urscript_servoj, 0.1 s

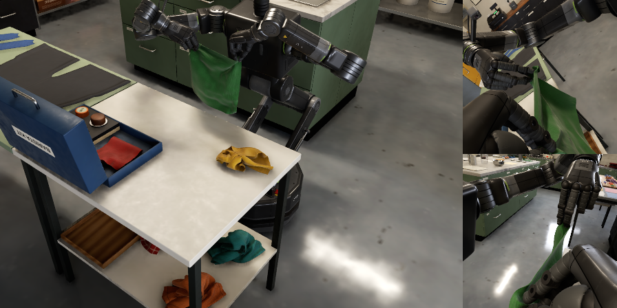R joints 94 39 -53 95 138 -92 -11, 371 -95 271, -53 14 -84, 0 99 17, 0, tips 14 40 125, 25 50 125, 4 49 126, -10 43 56, -22 41 51. L joints 118 56 -73 112 134 -73 -25, 369 114 287, 0 -18 -98, 0 98 -18, 0, tips 13 -43 124, 24 -48 125, 7 -51 127, -10 -43 56, -22 -41 51. Torso joints 182. Base. Camera 1655 989 1044, -65 -45 -61, -59 81 3
servoj([1.6489, 0.6842, -0.9310, 1.6574, 2.4097, -1.6134, -0.1918]) # right
rq_move(255) # right
set_thumb([0.014, 0.040, 0.125]) # right
set_index([0.025, 0.050, 0.125]) # right
set_middle([0.004, 0.049, 0.126]) # right
set_ring([-0.010, 0.043, 0.056]) # right
set_little([-0.022, 0.041, 0.051]) # right
servoj([2.0670, 0.9721, -1.2666, 1.9510, 2.3420, -1.2696, -0.4346]) # left
rq_move(255) # left
set_thumb([0.013, -0.043, 0.124]) # left
set_index([0.024, -0.048, 0.125]) # left
set_middle([0.007, -0.051, 0.127]) # left
set_ring([-0.010, -0.043, 0.056]) # left
set_little([-0.022, -0.041, 0.051]) # left
set_torso([0.182])
set_base([0.000, 0.000, 0.0000])

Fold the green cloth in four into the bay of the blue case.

servoj([1.6499, 0.6841, -0.9310, 1.6525, 2.4101, -1.6180, -0.1943]) # right
set_thumb([0.018, 0.063, 0.115]) # right
set_index([0.020, 0.036, 0.120]) # right
set_middle([0.005, 0.039, 0.120]) # right
set_little([-0.021, 0.041, 0.052]) # right
servoj([2.0699, 0.9710, -1.2681, 1.9494, 2.3391, -1.2735, -0.4291]) # left
set_thumb([0.016, -0.060, 0.118]) # left
set_index([0.021, -0.040, 0.122]) # left
set_middle([0.006, -0.040, 0.121]) # left
set_little([-0.021, -0.041, 0.051]) # left
set_base([0.000, 0.000, -0.0003])
